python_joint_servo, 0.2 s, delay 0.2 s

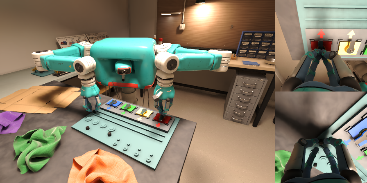R joints 93 31 -71 93 91 -92 8, 447 -36 842, 0 -1 -100, 29 96 -1, 23, tips 0 -19 123, 19 0 123, 0 18 123, -19 0 124. L joints 74 72 -55 111 -86 96 -6, 447 299 868, 1 0 -100, 48 -88 1, 0, tips 0 6 124, 7 0 125, 0 -6 125, -8 0 124. Torso joints 305. Base. Camera 954 319 1221, -86 -22 -46, -23 97 -3
right.servo_j([1.618, 0.540, -1.240, 1.628, 1.590, -1.604, 0.138])
right.gripper.move(0.023)
right.move_thumb(0.000, -0.019, 0.123)
right.move_index(0.019, 0.000, 0.123)
right.move_middle(0.000, 0.018, 0.123)
right.move_ring(-0.019, 0.000, 0.124)
left.servo_j([1.286, 1.255, -0.959, 1.942, -1.501, 1.670, -0.104])
left.gripper.move(0.000)
left.move_thumb(0.000, 0.006, 0.124)
left.move_index(0.007, 0.000, 0.125)
left.move_middle(0.000, -0.006, 0.125)
left.move_ring(-0.008, 0.000, 0.124)
torso.move(0.305)
base.move(0.000, 0.000, 0.000)

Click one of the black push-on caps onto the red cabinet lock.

right.servo_j([1.620, 0.538, -1.240, 1.620, 1.591, -1.605, 0.133])
right.gripper.move(0.024)
right.move_thumb(0.000, -0.018, 0.123)
right.move_ring(-0.019, 0.000, 0.123)
left.servo_j([1.265, 1.244, -0.973, 1.934, -1.522, 1.649, -0.111])
left.move_thumb(0.000, -0.003, 0.120)
left.move_index(-0.006, 0.000, 0.117)
left.move_middle(0.000, 0.007, 0.119)
left.move_ring(0.003, 0.000, 0.118)
